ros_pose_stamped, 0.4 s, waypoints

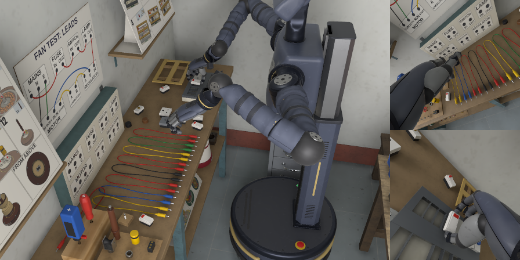R 469 -245 859, 5 -12 -99, 99 -9 6, 25, tips 14 20 125, 15 75 125, 7 45 63, -10 43 56, -22 42 51. L 380 390 1069, 0 0 -100, -100 0 0, 0, tips 64 -96 80, 23 -80 105, 5 -84 111, -13 -78 106, -31 -69 91. Base. Camera 155 1460 1947, 15 -77 -63, -99 -16 -3
right_pose: {position: {x: 0.4693, y: -0.2454, z: 0.8586}, orientation: {x: 0.738, y: 0.672, z: -0.020, w: 0.061}}
right_gripper: {position: 0.0249}
right_thumb: {thumb_x: 0.0143, thumb_y: 0.0199, thumb_z: 0.1246}
right_index: {index_x: 0.0149, index_y: 0.0746, index_z: 0.1252}
right_middle: {middle_x: 0.0067, middle_y: 0.0449, middle_z: 0.0626}
right_ring: {ring_x: -0.0105, ring_y: 0.0425, ring_z: 0.0557}
right_little: {little_x: -0.0220, little_y: 0.0421, little_z: 0.0506}
left_pose: {position: {x: 0.3802, y: 0.3901, z: 1.0689}, orientation: {x: 0.707, y: -0.707, z: 0.000, w: 0.000}}
left_gripper: {position: 0.0000}
left_thumb: {thumb_x: 0.0643, thumb_y: -0.0960, thumb_z: 0.0800}
left_index: {index_x: 0.0230, index_y: -0.0803, index_z: 0.1048}
left_middle: {middle_x: 0.0047, middle_y: -0.0842, middle_z: 0.1110}
left_ring: {ring_x: -0.0134, ring_y: -0.0784, ring_z: 0.1061}
left_little: {little_x: -0.0314, little_y: -0.0688, little_z: 0.0912}
base: {forward: 0.0000, left: 0.0000, turn_left: 0.000}

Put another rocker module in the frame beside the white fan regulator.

right_pose: {position: {x: 0.4714, y: -0.2506, z: 0.8508}, orientation: {x: 0.740, y: 0.673, z: 0.002, w: -0.004}}
right_gripper: {position: 0.0106}
right_thumb: {thumb_x: 0.0148, thumb_y: 0.0228, thumb_z: 0.1247}
right_index: {index_x: 0.0148, index_y: 0.0716, index_z: 0.1252}
right_middle: {middle_x: 0.0067, middle_y: 0.0444, middle_z: 0.0629}
right_ring: {ring_x: -0.0107, ring_y: 0.0428, ring_z: 0.0554}
right_little: {little_x: -0.0215, little_y: 0.0420, little_z: 0.0505}
left_pose: {position: {x: 0.3800, y: 0.3901, z: 1.0690}, orientation: {x: 0.707, y: -0.707, z: 0.000, w: 0.000}}
left_thumb: {thumb_x: 0.0648, thumb_y: -0.0958, thumb_z: 0.0793}
left_index: {index_x: 0.0229, index_y: -0.0810, index_z: 0.1053}
left_middle: {middle_x: 0.0047, middle_y: -0.0841, middle_z: 0.1110}
left_ring: {ring_x: -0.0134, ring_y: -0.0783, ring_z: 0.1060}
